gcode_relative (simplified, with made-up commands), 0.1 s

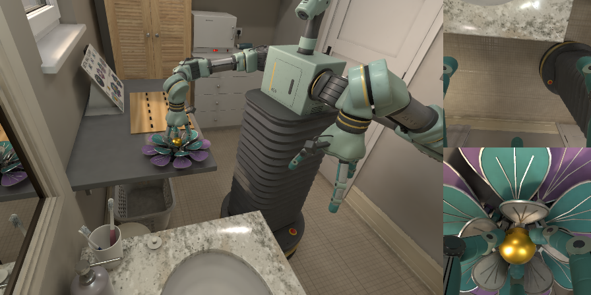R 535 -96 70, 0 0 -100, 15 99 0, 35, tips 0 -24 145, 22 12 145, -24 14 146. L 372 478 276, 0 0 -100, 40 -91 0, 142, tips 0 82 147, 71 -41 147, -71 -41 147. Base. Camera 818 707 645, -44 -69 -58, -87 48 9

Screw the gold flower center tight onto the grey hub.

T1 G91 G1 X0.0 Y0.0 Z0.0 A0.0 B0.0 C0.0 S20.1
